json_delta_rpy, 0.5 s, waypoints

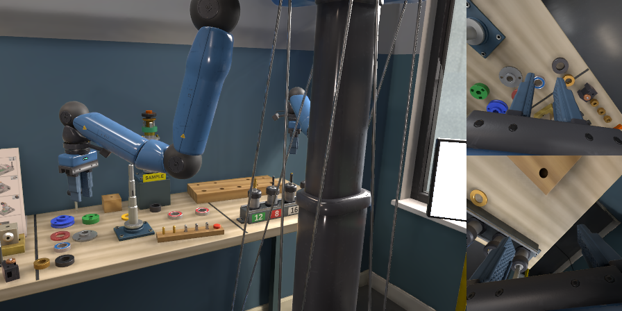R 484 -389 209, 0 0 -100, 72 -70 0, 94. L 352 490 190, 0 -1 -100, -59 81 0, 30. Base. Camera -703 635 548, 83 -50 -24, -51 -86 2

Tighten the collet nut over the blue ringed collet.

{"right": {"position": {"x": 44.7, "y": 7.1, "z": 19.1}, "rotation": {"roll": -0.1, "pitch": -0.3, "yaw": 13.5}}, "left": {"position": {"x": 0.0, "y": -0.1, "z": 0.0}}, "base": {"forward": -0.1, "left": 0.0, "turn_left": 0.0}}
